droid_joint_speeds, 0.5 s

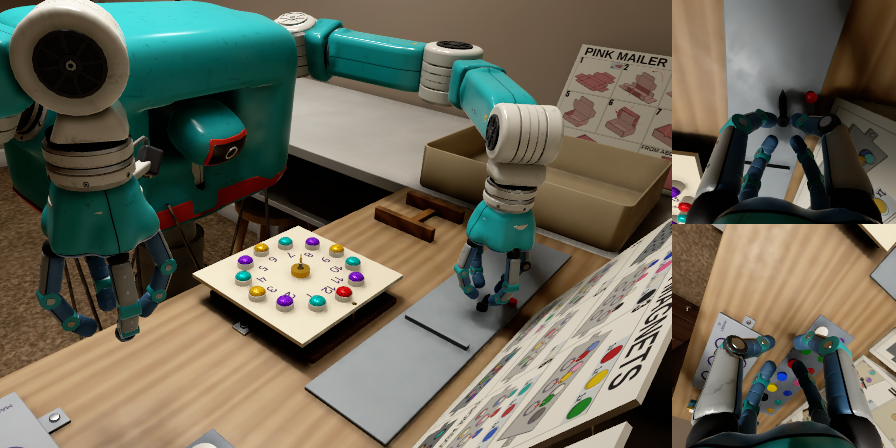R joints 73 84 -49 123 -75 98 -107, 381 -327 138, -1 0 -100, 96 -27 -1, 31, tips 0 -22 123, 22 0 123, 0 22 123, -22 0 123. L joints 92 27 -74 62 -90 89 105, 569 84 39, 0 1 -100, 63 78 1, 24, tips 0 19 123, 19 0 123, 0 -19 123, -19 0 123. Torso joints 310. Base. Camera 735 -515 419, -51 73 -46, 80 60 6

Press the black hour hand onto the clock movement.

[0.00, 0.00, 0.00, 0.00, 0.00, 0.00, 0.00, 0.75, 0.000, 0.000, 0.000, 0.000, 0.000, 0.000, 0.000, 0.000, 0.000, 0.000, 0.000, 0.000, -0.02, 0.00, 0.00, 0.02, -0.01, -0.03, 0.03, 0.81, 0.000, 0.000, 0.000, 0.000, 0.000, 0.000, 0.000, 0.000, 0.000, 0.000, 0.000, 0.000, 0.000, 0.000, 0.000, 0.000]
